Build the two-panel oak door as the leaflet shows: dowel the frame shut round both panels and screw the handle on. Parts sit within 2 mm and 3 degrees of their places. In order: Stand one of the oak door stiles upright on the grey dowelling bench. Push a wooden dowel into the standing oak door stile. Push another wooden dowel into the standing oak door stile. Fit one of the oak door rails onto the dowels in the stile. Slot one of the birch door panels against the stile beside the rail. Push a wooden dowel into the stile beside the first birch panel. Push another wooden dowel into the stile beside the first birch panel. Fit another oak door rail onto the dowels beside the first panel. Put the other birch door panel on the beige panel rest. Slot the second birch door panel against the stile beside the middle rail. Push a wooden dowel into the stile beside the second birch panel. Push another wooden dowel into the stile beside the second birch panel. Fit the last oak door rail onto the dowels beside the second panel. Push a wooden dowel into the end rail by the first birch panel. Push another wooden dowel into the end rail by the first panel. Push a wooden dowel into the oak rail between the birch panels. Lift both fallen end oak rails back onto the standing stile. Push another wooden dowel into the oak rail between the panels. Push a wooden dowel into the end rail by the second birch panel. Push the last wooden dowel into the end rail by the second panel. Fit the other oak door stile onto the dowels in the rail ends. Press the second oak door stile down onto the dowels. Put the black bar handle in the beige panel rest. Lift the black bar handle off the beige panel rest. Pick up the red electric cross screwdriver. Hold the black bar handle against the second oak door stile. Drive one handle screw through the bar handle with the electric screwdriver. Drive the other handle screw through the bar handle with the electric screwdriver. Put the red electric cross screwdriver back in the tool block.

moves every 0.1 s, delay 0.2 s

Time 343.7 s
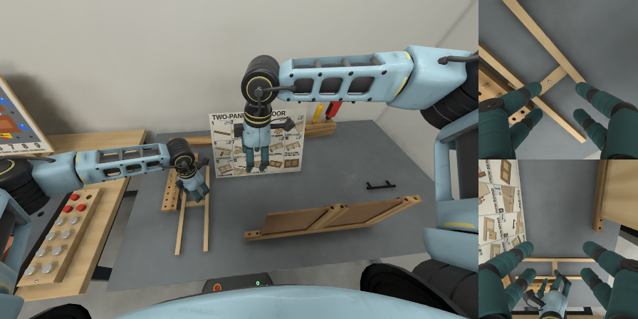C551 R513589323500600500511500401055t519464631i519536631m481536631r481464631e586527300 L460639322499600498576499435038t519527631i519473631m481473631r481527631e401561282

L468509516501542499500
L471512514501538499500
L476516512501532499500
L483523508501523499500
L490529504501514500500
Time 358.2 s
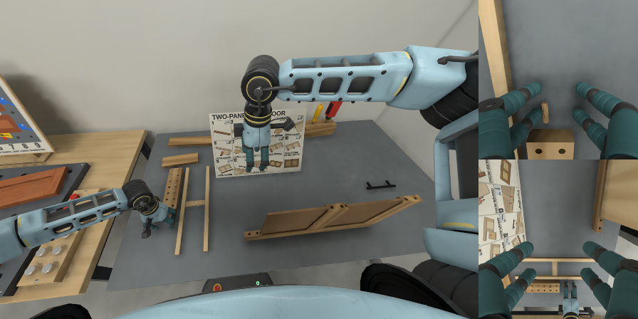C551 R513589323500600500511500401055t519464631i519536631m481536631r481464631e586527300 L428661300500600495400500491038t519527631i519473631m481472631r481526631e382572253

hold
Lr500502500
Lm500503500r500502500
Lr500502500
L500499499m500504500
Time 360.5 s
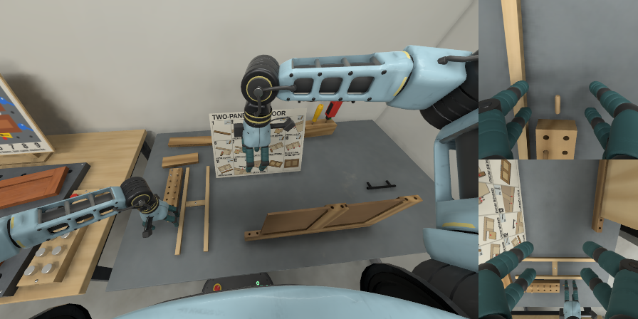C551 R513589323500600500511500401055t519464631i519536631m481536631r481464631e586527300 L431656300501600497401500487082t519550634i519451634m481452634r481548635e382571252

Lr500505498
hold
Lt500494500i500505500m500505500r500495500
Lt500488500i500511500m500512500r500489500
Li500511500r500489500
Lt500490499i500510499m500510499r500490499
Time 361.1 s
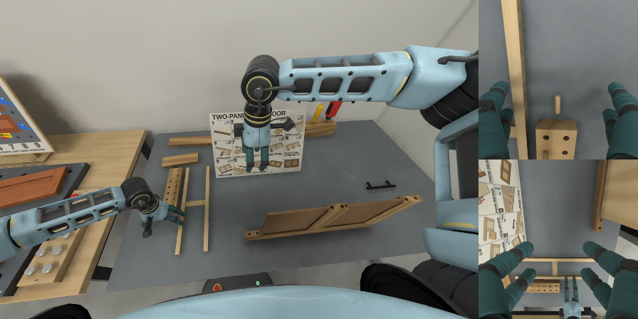C551 R513589323500600500511500401055t519464631i519536631m481536631r481464631e586527300 L431656300501600497401500487111t519565632i519436632m481435631r481565631e382571252

Lt500490499i500510499m500510499r500490499
Lt500489496i500510498m500511498r500489498
Lt500487488i500511491m500512491r500488491
Lt500483483i500514486m500515486r500486486
Lt500486485i500516483m500516483r500484483
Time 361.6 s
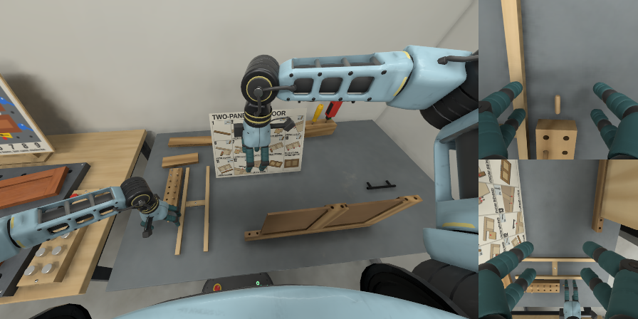C551 R513589323500600500511500401055t519464631i519536631m481536631r481464631e586527300 L431656300501600497401500487077t519546630i519452631m481452631r481548631e382571252

Lt500490489i500513486m500512486r500487486
Lt500491494i500510490m500509490r500491490
Lt500491497i500509494m500508494r500492494
Lt500490499i500509497m500509497r500491497
Lt500495500i500510499m500510499r500490499
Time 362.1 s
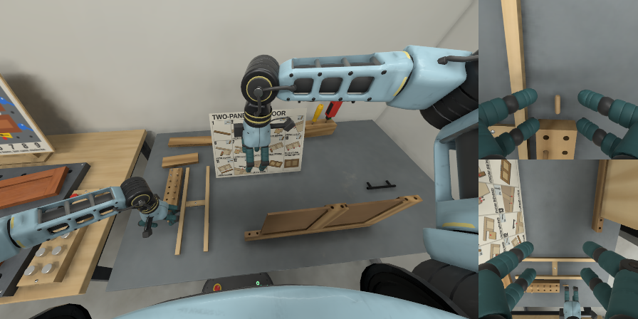C551 R513589323500600500511500401055t519464631i519536631m481536631r481464631e586527300 L431656300501600497401500487036t519525610i519473612m481473612r481527612e382571252

Lt500496500i500505500m500505500r500495500
Li500505500m500505500r500495500
Lt500496498i500504498m500504498r500496498
Lt500499500i500501500m500501500r500499500
Li500501500m500501500r500499500
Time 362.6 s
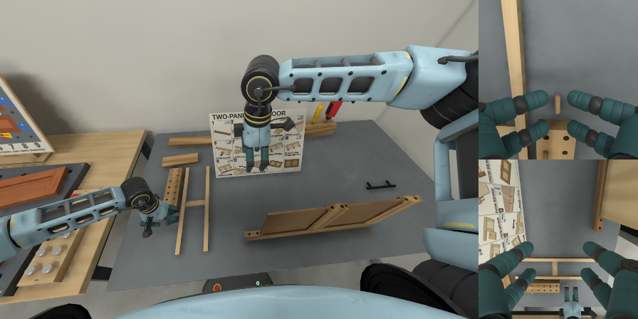C551 R513589323500600500511500401055t519464631i519536631m481536631r481464631e586527300 L431656300501600497401500487016t519516609i519483609m481483609r481517609e382571252

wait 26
L501501499500499500500
L501502499
L501504499501499500500
L501505499
L501506498
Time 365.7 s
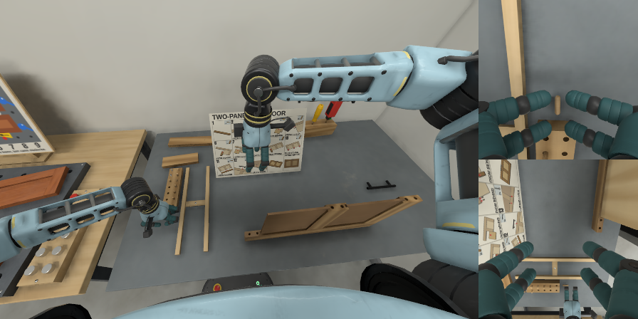C551 R513589323500600500511500401055t519464631i519536631m481536631r481464631e586527300 L431657300501600497401500486012t519514609i519486609m481485609r481515609e382571252

L501507498
L500508499
L500508499
L500508499
L501506499
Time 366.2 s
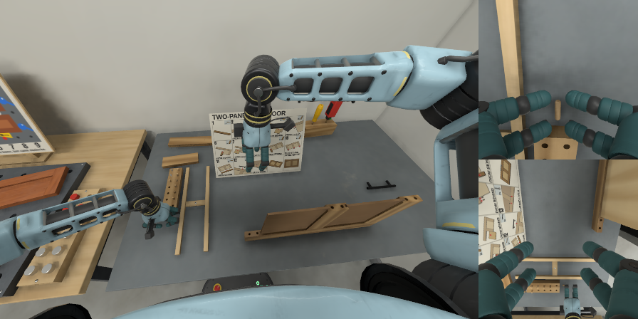C551 R513589323500600500511500401055t519464631i519536631m481536631r481464631e586527300 L431660300501600497401500486012t519514609i519486609m481485609r481515609e382572252

L501504499
hold
hold
hold
L501503499
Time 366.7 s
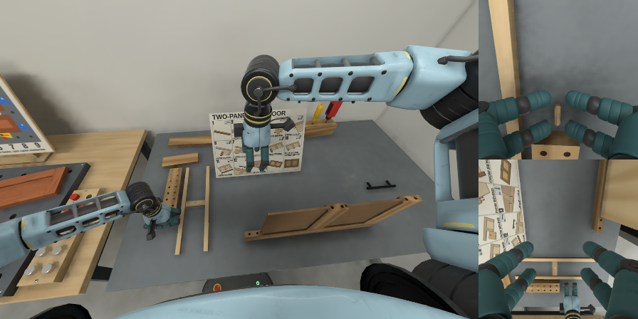C551 R513589323500600500511500401055t519464631i519536631m481536631r481464631e586527300 L431662300501600497401500486012t519514609i519486609m481485609r481515609e383573253

L500507499
L500509499500500501500
L500510499500501501500
L501509499
L501508499
L501504499500500500500
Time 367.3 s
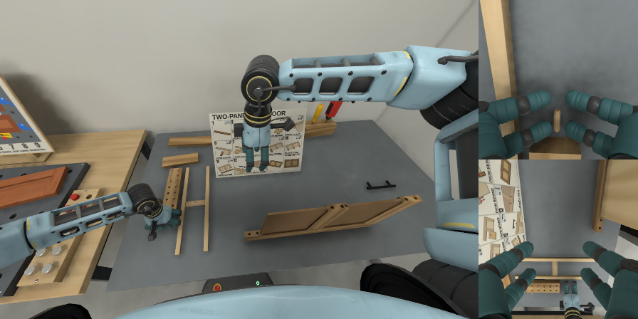C551 R513589323500600500511500401055t519464631i519536631m481536631r481464631e586527300 L431665300500600497401500487012t519514609i519486609m481485609r481515609e383574253

hold
hold
L501501499t500495500i500505500m500504500r500495500
L501502499
Lt500495500i500505500m500504501
L500502499t500495500i500505500m500504501r500496501
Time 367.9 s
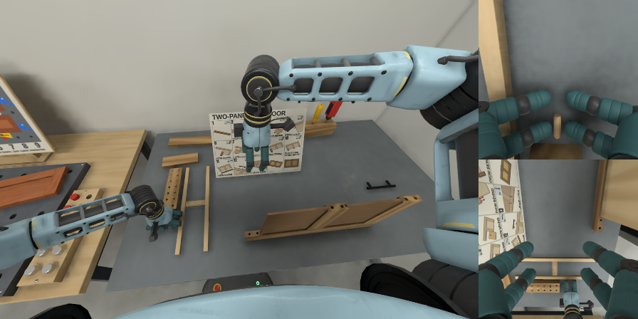C551 R513589323500600500511500401055t519464631i519536631m481536631r481464631e586527300 L431667300500600497401500487011t519514609i519486609m481486608r481514609e384575254

L500503499t500495500i500505500m500504501r500496501
Lt500496500i500505500m500499501r500501501
L500504499t500500499i500501499m500501500r500499500
Lt500499498i500502497m500503498r500497498
hold
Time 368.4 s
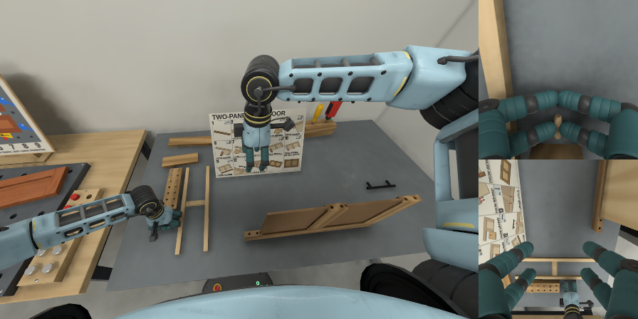C551 R513589323500600500511500401055t519464631i519536631m481536631r481464631e586527300 L431667300500600498401500487000t519506609i519493609m481491608r481509608e384575254

Lt500499499
hold
hold
L500494499e499495502
L500485500
L500479503
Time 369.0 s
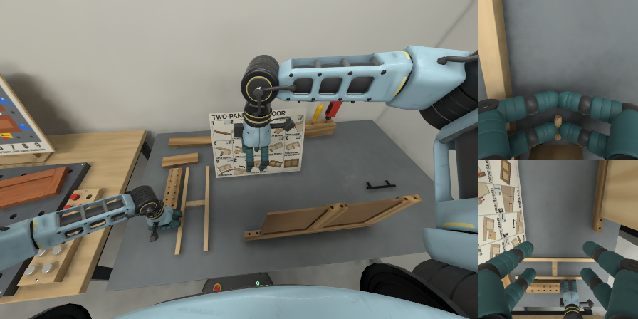C551 R513589323500600500511500401055t519464631i519536631m481536631r481464631e586527300 L431667300500600498401500487000t519506608i519493608m481491607r481508607e384576254

L500478506t500498499i500503498m500502499r500498499
L499485514i500504498m500503499r500498499
L499492520t500497499r500497499
L499499521i500504498
L499502516i500505497
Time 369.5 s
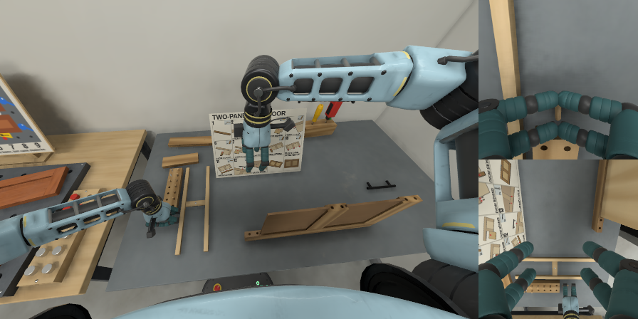C551 R513589323500600500511500401055t519464631i519536631m481536631r481464631e586527300 L431661302500600497401500487000t519506608i519494608m481493607r481507607e383572254

L499503509t500499500i500502500m500500501r500500501
hold
Li500501499
Lt500499499m500501499r500499499
hold
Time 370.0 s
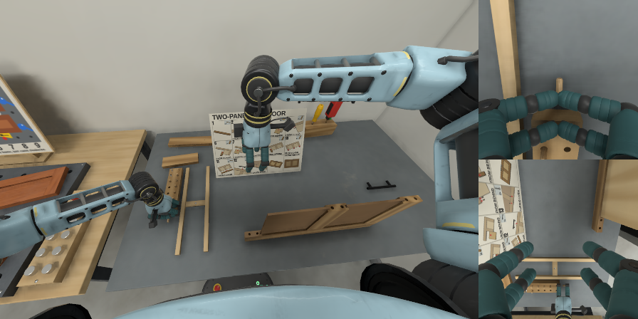C551 R513589323500600500511500401055t519464631i519536631m481536631r481464631e586527300 L431661308500600497401500487000t519506609i519493609m481493608r481507608e385574258

hold
L501498496t500500499i500501499
L502497492t500504500i500497500m500497501r500503501
L502497488t500508500i500493500m500494501r500507501
L502498485t500508501i500492501m500493501r500507501
L501499484
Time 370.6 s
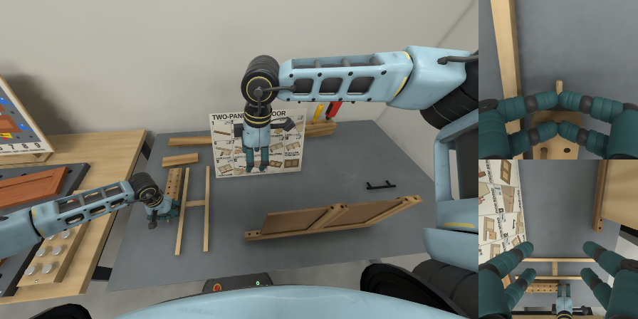C551 R513589323500600500511500401055t519464631i519536631m481536631r481464631e586527300 L431661307500600497401500487003t519510609i519491609m481491609r481509609e384573257

L501499484t500502500i500498500r500503500
L502501486
L501503488
L501505492
L501505496
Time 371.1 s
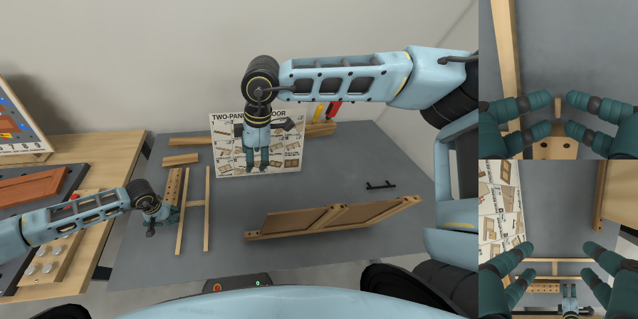C551 R513589323500600500511500401055t519464631i519536631m481536631r481464631e586527300 L431661301500600497401500487013t519515609i519486609m481486609r481514609e383573254

L501504498
hold
hold
hold
L501502500
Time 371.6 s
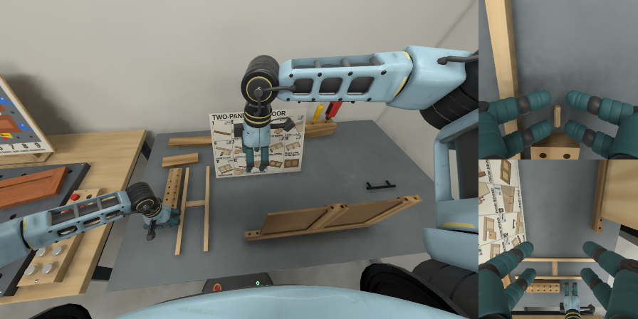C551 R513589323500600500511500401055t519464631i519536631m481536631r481464631e586527300 L431663300500600497401500487013t519515609i519486609m481486609r481515609e383573253

L500506500
L500508500
L500509500
L500508500
L501507500
L501505499
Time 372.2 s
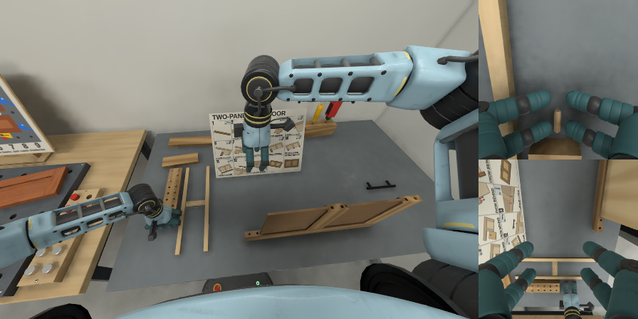C551 R513589323500600500511500401055t519464631i519536631m481536631r481464631e586527300 L431665300500600497401500487013t519515609i519486609m481486609r481515609e384574254

hold
hold
L500501499500500499500
Lm500499501
hold
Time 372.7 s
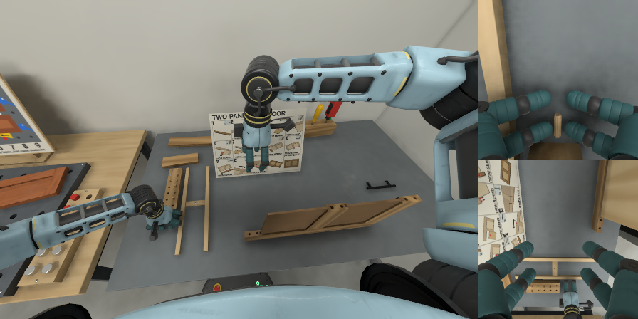C551 R513589323500600500511500401055t519464631i519536631m481536631r481464631e586527300 L431667301500600497401500487013t519515609i519486609m481486608r481514608e384575254

hold
Lt500495500i500505500m500504501r500496501
hold
L500502499t500495500i500505500m500504501r500496501
Lt500495500i500505500m500504501r500496501
L500503499t500495500i500505500m500504501r500496501
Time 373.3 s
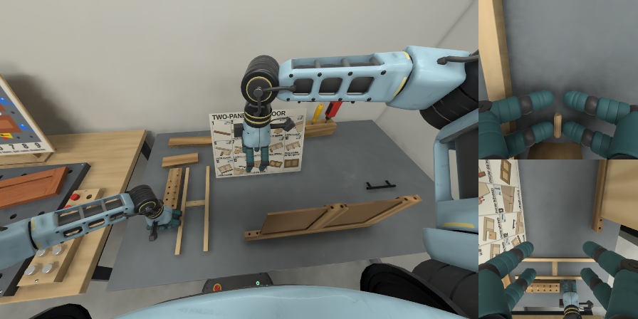C551 R513589323500600500511500401055t519464631i519536631m481536631r481464631e586527300 L431667301501600497401501487006t519511609i519489609m481488609r481512608e384575254

Lt500495500i500505500m500499501r500501501
Lt500500499i500501499m500501499r500499499
Lt500500498i500502497m500503498r500497498
hold
hold
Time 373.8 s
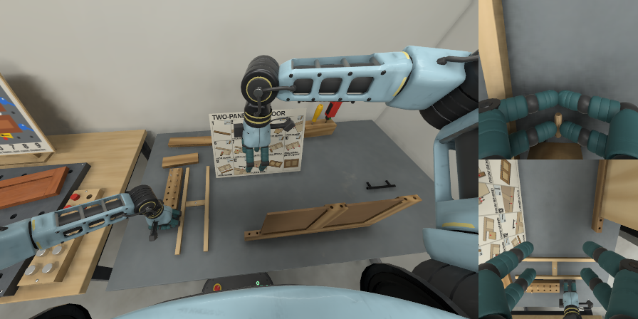C551 R513589323500600500511500401055t519464631i519536631m481536631r481464631e586527300 L431667301501600498401501487000t519506609i519493609m481491608r481509608e384575254

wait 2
L500500499
hold
L500499499
L500498499
L500497499
L501496499t500501500i500500499m500501500r500499500
L501495499t500501500i500500499
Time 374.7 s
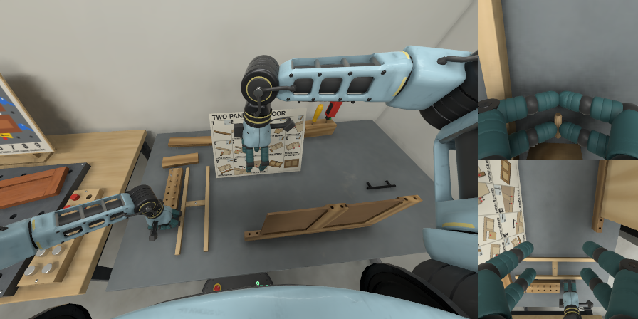C551 R513589323500600500511500401055t519464631i519536631m481536631r481464631e586527300 L431667301501600497401501487000t519507608i519494608m481491608r481509608e384575254

L501492500t500499500i500500499
L500489501i500502499m500502499r500498499
L500487504t500497499i500504498m500503498r500497498
L500486506m500504498r500496498
L500487510t500499500i500501500m500501500r500499500e501494507
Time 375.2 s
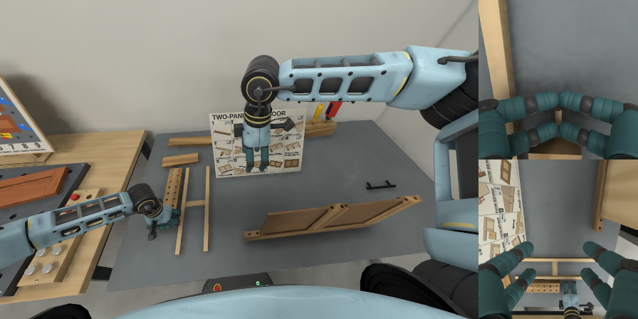C551 R513589323500600500511500401055t519464631i519536631m481536631r481464631e586527300 L431664301501600497401501487000t519507608i519493607m481493608r481507608e383574253

L499489513i500501500
L499493516
L499498515
L500502512
L500504508
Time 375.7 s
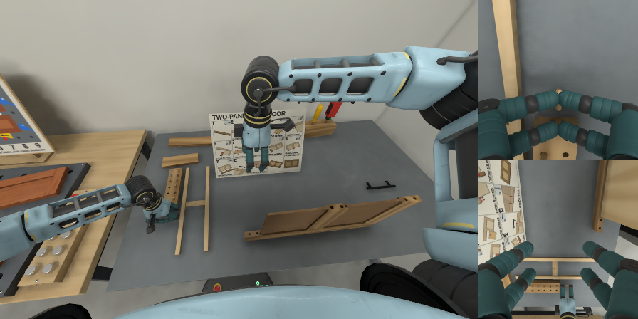C551 R513589323500600500511500401055t519464631i519536631m481536631r481464631e586527300 L431660305501600497401501487000t519507609i519494608m481493608r481507608e384572256

L500504504
hold
hold
hold
L501491495
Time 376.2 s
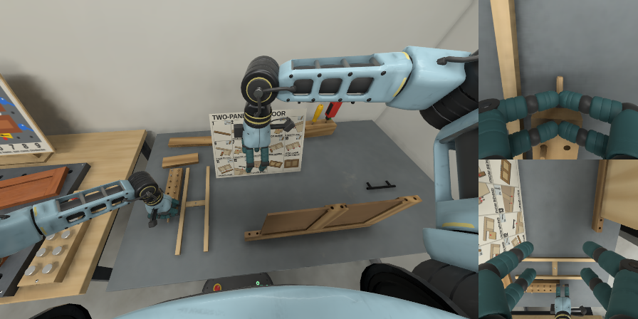C551 R513589323500600500511500401055t519464631i519536631m481536631r481464631e586527300 L430661309501600497401501487000t519507609i519494608m481493608r481507608e385574258

L501482491
L502475485
L502475483
L502482487
L501490493
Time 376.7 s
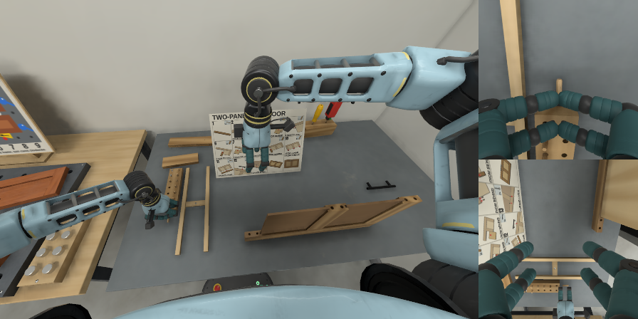C551 R513589323500600500511500401055t519464631i519536631m481536631r481464631e586527300 L431656306501600497401501487000t519507609i519494608m481493608r481507608e383572255

hold
hold
hold
hold
Lt500500503i500500503m500499503r500501503
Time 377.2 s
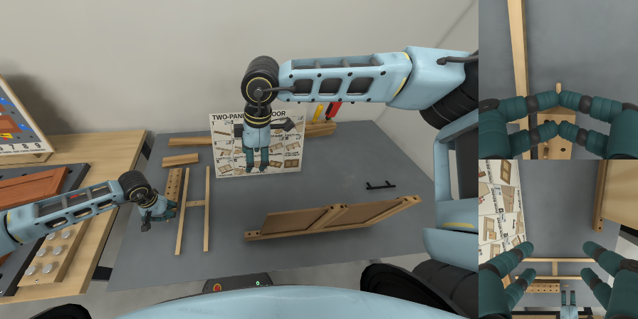C551 R513589323500600500511500401055t519464631i519536631m481536631r481464631e586527300 L431652304501600497401501487000t519507609i519494608m481493608r481507608e382569253

Lt500512514i500488515m500488515r500513515
Lt500533523i500465524m500465524r500535524
Lt500550519i500449520m500449520r500551520
Lt500543508i500453509m500454509r500546509
hold
Lt500512498i500485498m500485498r500515498
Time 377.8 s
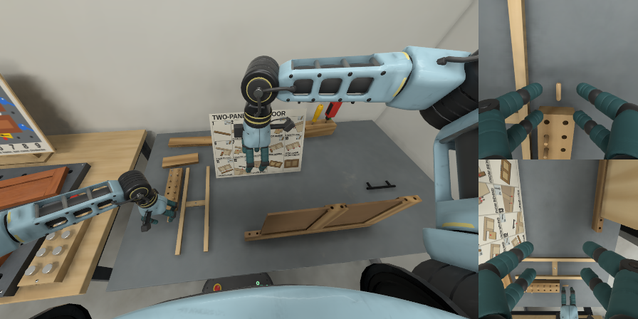C551 R513589323500600500511500401055t519464631i519536631m481536631r481464631e586527300 L431652304501600497401501487056t519538632i519466631m481465631r481535631e382569253

hold
Li500497499
L501500499501507500500t500489500i500511500m500511500r500488500
L501500498501520500500r500488500
L501499498502532500500t500490499i500510499m500511499r500489499
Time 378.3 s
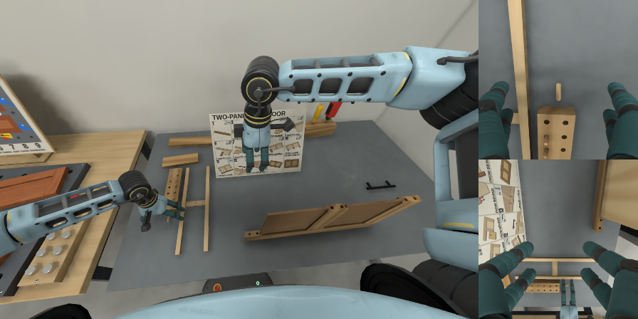C551 R513589323500600500511500401055t519464631i519536631m481536631r481464631e586527300 L431652304501600497401501487111t519565631i519435632m481434631r481566631e382569253

L501499498502539500500t500491499i500509499m500509499r500490499
L501499498502541500500t500490499i500510499m500510499r500489499
L500500497502541500500t500489500i500511500m500512500r500488500
L500499497502541499500t500488500i500512500m500512500r500487500
L500499497502541499500t500488500i500512500m500512500r500487500
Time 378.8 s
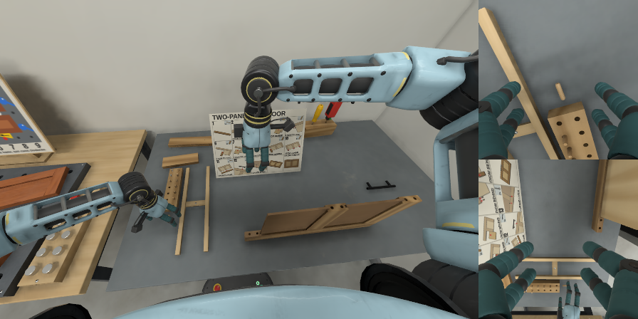C551 R513589323500600500511500401055t519464631i519536631m481536631r481464631e586527300 L431652303500600499406501535078t519546631i519452631m481452631r481547631e381569253

L501499497501541499500t500488500i500512500m500512500r500488500e499495501
L501500498501541499500t500488500i500512500m500512500r500488500
L501499498501541499500t500488500i500512500m500512500r500488500
L501499498501541498500t500488500i500512500m500512500r500488500
L501499497501541498500t500492500i500512500m500512500r500488500
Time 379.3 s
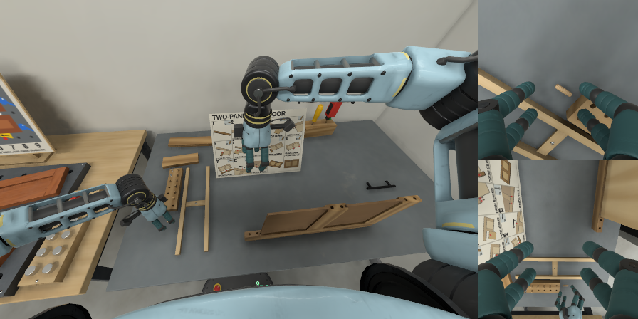C551 R513589323500600500511500401055t519464631i519536631m481536631r481464631e586527300 L431652303502600501443501582042t519528631i519469631m481469631r481529631e381567252

L500500498501541498500t500495500i500506500m500505500r500495500
L500500498501541498500t500497500i500506500m500505500r500495500
L500499498500541498500t500496499i500505499m500505499r500496499
L501499498500542498500t500491497i500514495m500514495r500486495
L501499498500542498500t500497499i500505499m500504499r500496499
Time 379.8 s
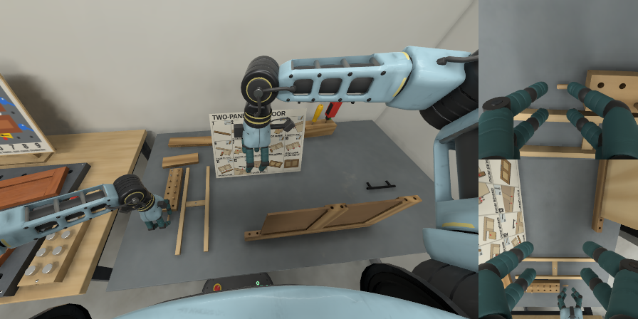C551 R513589323500600500511500401055t519464631i519536631m481536631r481464631e586527300 L431652302505600500494501600020t519517631i519481631m481480631r481518631e380566251

L501499498500541498500t500502501i500498501m500499501r500502501e501496506
L500499498500541499500
L500499498499541499500
L501500498499541499500
L501500498499541499500
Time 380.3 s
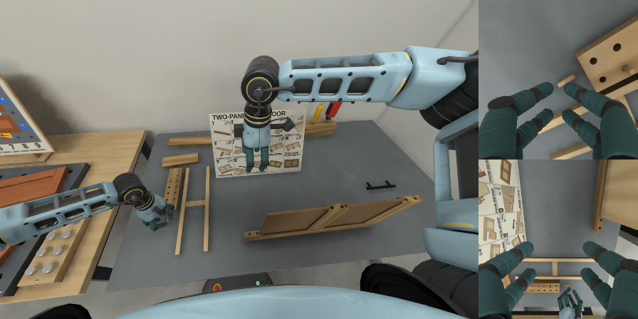C551 R513589323500600500511500401055t519464631i519536631m481536631r481464631e586527300 L431652301507600496552500585012t519515631i519486630m481486630r481514630e380565253

L502500497499541499500m500499500
L501500498499539499500
L501500498499536499500
L501501499499529499500
L501503499499520500500
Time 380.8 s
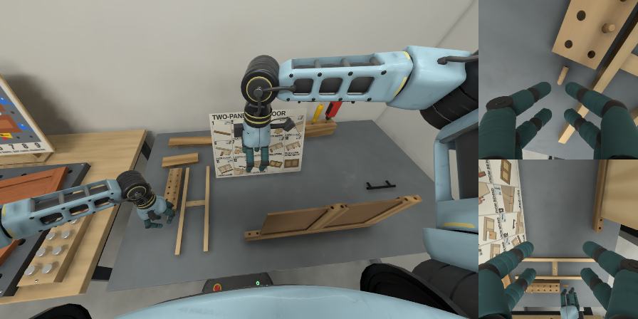C551 R513589323500600500511500401055t519464631i519536631m481536631r481464631e586527300 L431652301504599490593500536015t519516631i519484631m481484631r481515631e382565256

L501504499499512500500
L501505499
L500506499
L500507499
hold
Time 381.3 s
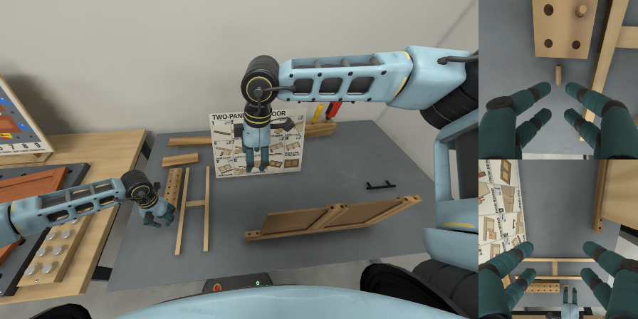C551 R513589323500600500511500401055t519464631i519536631m481536631r481464631e586527300 L431654301502599488599500513015t519516631i519484631m481484631r481515631e382566257

L501503498
hold
L501500499
hold
hold
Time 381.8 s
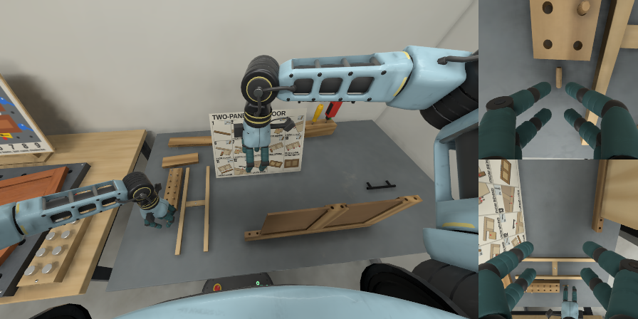C551 R513589323500600500511500401055t519464631i519536631m481536631r481464631e586527300 L431656300502599488599500513015t519516631i519484631m481484631r481515631e383567257

hold
L501503499501500500500
L501507499501499500500
L501511499
L501511499501499501500
L501511499
L501509499
L501506499
